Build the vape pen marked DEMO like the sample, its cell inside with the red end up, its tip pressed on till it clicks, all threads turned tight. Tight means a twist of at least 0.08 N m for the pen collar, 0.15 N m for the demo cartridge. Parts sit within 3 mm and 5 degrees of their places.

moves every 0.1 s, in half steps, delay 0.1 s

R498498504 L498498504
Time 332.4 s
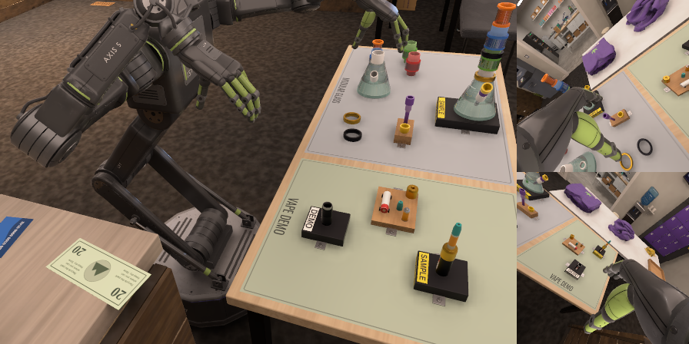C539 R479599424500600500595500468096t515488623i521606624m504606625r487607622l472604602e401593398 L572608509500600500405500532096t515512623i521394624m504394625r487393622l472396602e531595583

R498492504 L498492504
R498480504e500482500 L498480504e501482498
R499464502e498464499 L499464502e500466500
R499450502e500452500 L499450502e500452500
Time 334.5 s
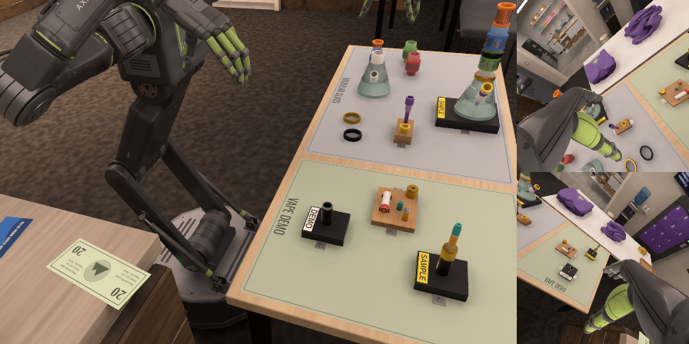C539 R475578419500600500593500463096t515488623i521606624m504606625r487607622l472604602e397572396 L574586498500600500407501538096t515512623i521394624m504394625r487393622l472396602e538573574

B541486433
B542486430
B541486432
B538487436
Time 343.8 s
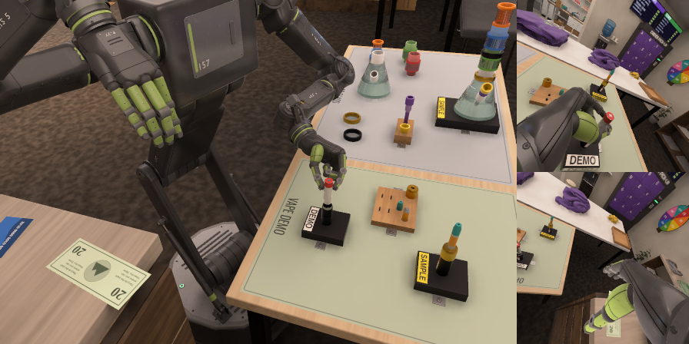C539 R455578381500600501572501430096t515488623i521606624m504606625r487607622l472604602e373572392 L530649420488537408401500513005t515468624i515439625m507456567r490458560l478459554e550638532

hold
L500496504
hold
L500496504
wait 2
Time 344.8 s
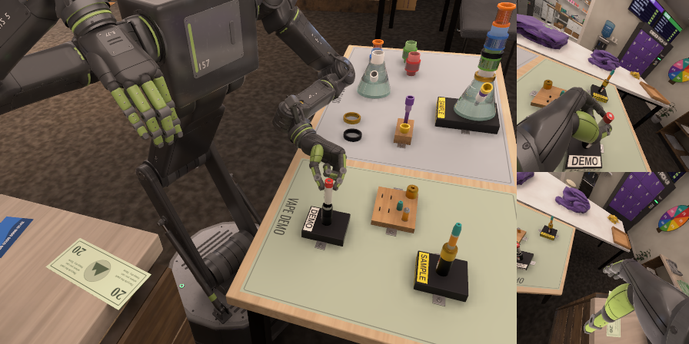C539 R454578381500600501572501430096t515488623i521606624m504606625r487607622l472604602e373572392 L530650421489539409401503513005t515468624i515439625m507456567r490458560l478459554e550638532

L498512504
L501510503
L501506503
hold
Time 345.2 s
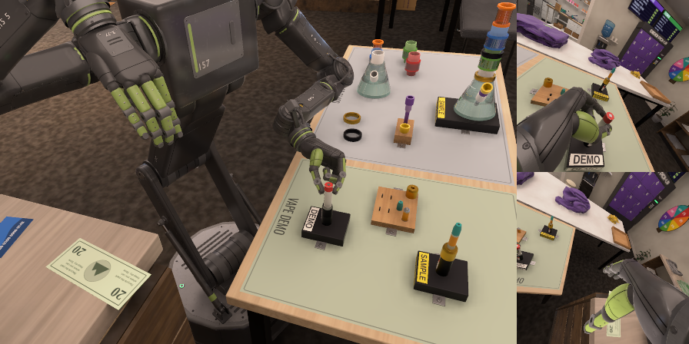C539 R454578381500600501572501430096t515488623i521606624m504606625r487607622l472604602e373572392 L530652420489539409401503513005t515468624i515439625m507456567r490458560l478459554e550639532

hold
hold
L499516502
L499534502501500498500
L498538504
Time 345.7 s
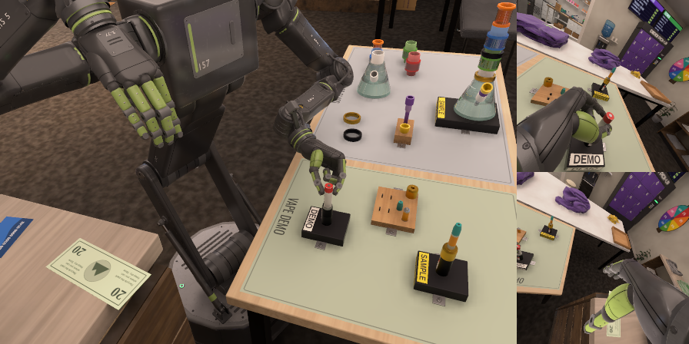C539 R454578381500600501572501430096t515488623i521606624m504606625r487607622l472604602e373572392 L530654420489539409401503513005t515468624i515439625m507456567r490458560l478459554e549639533

L501530503e478516510
L501518503e481514509
hold
hold
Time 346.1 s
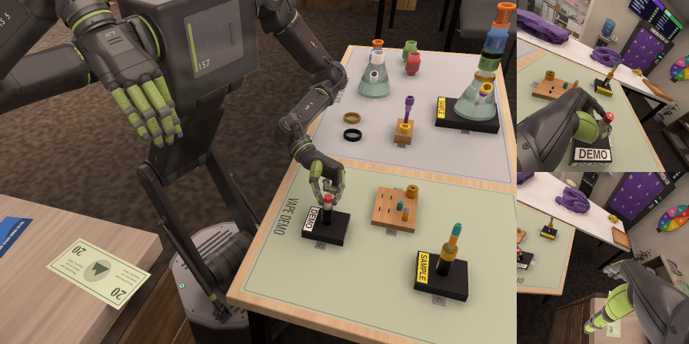C539 R454578381500600501572501430096t515488623i521606624m504606625r487607622l472604602e373571392 L530661420489540409401503513005t515468624i515439625m507456567r490458560l478459554e545642534

hold
L499498502500498500500t500498500i500502500
Lt500499500i500500501
L501498503500500500500t500502500i500498500
L501498503500502500500t500504499i500496499
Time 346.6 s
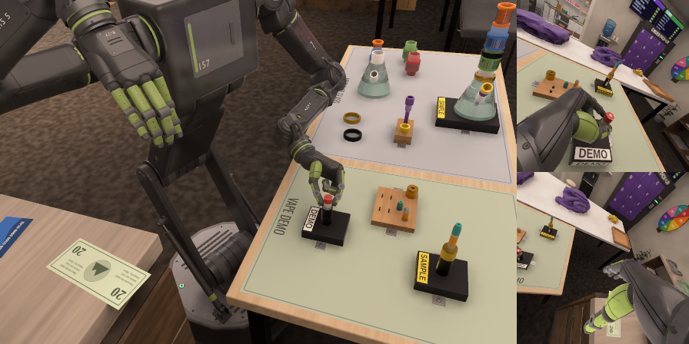C539 R454578381500600501572501430096t515488623i521606624m504606625r487607622l472604602e373572392 L530661420490540409401503512006t515468624i515438626m507456567r490458560l478459554e545643534

Lt500510500i500491499m500500502r500501502l500500501
L500494504500498500500i499492500r500502503l501501503
L499476506m500500502r500502503l501502503
L500456511500500500500t500502500i500499500m500500505r500501503l501501503
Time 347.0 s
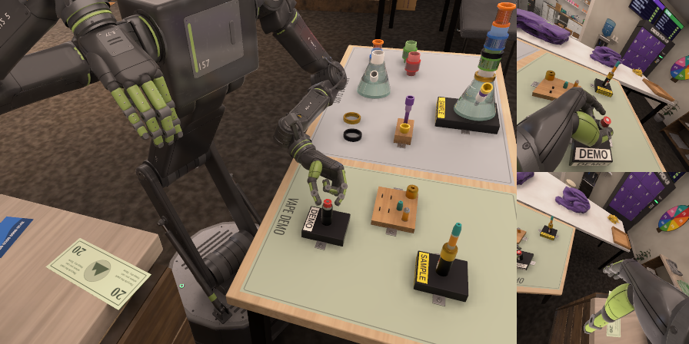C539 R454578381500600501572501430096t515488623i521606624m504606625r487607622l472604602e373572392 L530661420490540409401503512018t515476624i515430625m507456568r490459562l478460556e545642534

L503448519500502500500m500500502l500500502
L504452521m500500502r500500502e520484509
L502470514m499500502l500500501
L499490506
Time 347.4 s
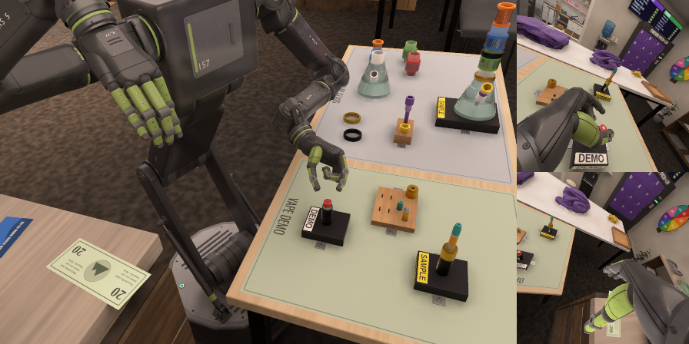C539 R454578381500600501572501430096t515488623i521606624m504606625r487607622l472604602e373572392 L530651424489541409401503513020t515478624i515429625m507456572r490460565l479461559e548640536

Lm500500502
hold
hold
hold
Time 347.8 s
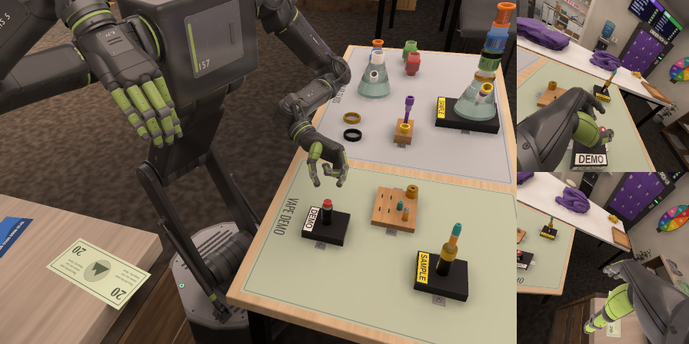C539 R454578381500600501572501430096t515488623i521606624m504606625r487607622l472604602e373572392 L530650424489540409401503513020t515478624i515429625m506457574r490460565l479461559e548640536

Lt500501500i500498500m500500501
Lt500508502i501490502m499499512
Lt500520502i504478502m498490532
Lt500528499i504473499m497462546
Lt501525497i506479497m501441536
Li505487497m502454517
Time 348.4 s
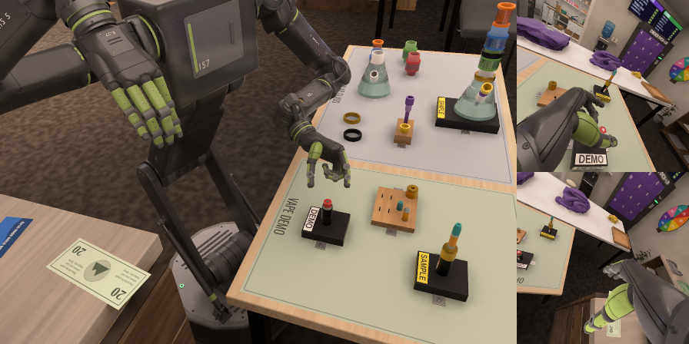C539 R454578381500600501572501430096t515488623i521606624m504606625r487607622l472604602e373572392 L530650424489540409401503513055t515497626i518407627m504446608r490460565l479461559e548640536

Lm502472502
hold
hold
L531498509510510493500t500489501i500515501m500512500
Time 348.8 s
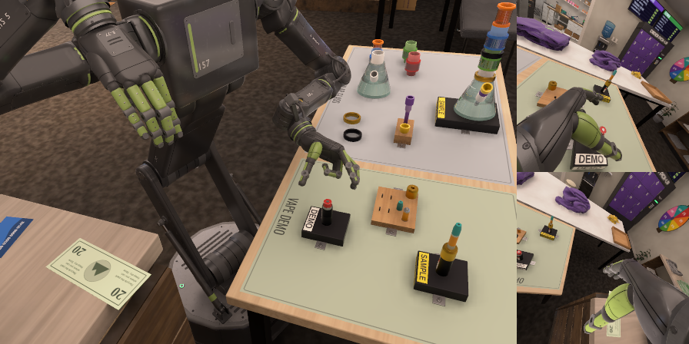C539 R454578381500600501572501430096t515488623i521606624m504606625r487607622l472604602e373572392 L530650424489540409401503513096t515512623i523394624m506396625r490460565l479461559e548640536

L563498517520520485500
L580494522528528477500t499486500i500513500m500512500e576414536
L582494523534532473500t499488500i501511500m500512500e575400533
L580496522536534472500t500487500i501513500m500512500e565398527
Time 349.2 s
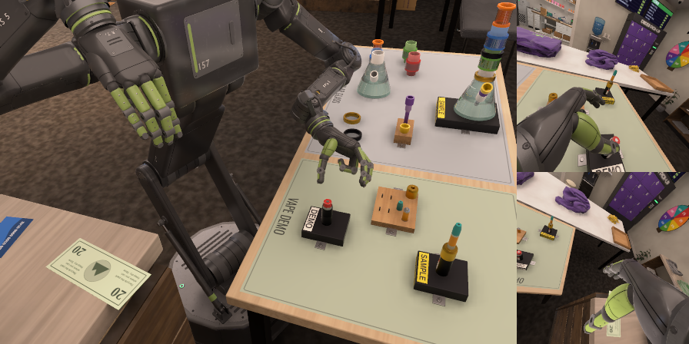C539 R454578381500600501572501430096t515488623i521606624m504606625r487607622l472604602e373572392 L541651427483553417404510527076t515500624i523409625m506407625r490460566l479461559e559629542

L574496520537536471500t500486500i500512500m500512500
L571498518539536471500t500488500i500510500m500512500
L569498517539536471500t500492500i500505500m500505500
L567504517537538471500t500498500i500503500m500505500
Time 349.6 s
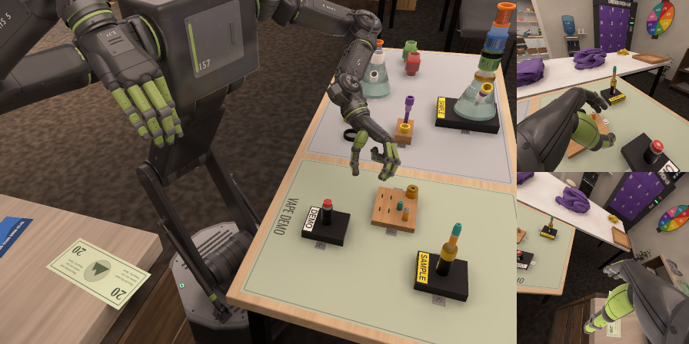C539 R455578381500600501572501430096t515488623i521606624m504606625r487607622l472604602e373572392 L557652432478578442418518555045t515484624i524424625m506423625r490460566l479461559e570608546

L570506516537538471500t500502500m501500500
L569512517538536473500t500497500i500503500m500503500r500499500
L569518517537534471500t500498500i500501500m500501500e514434463
L565528516535534472500t500494499i500503499m500503499e510448458
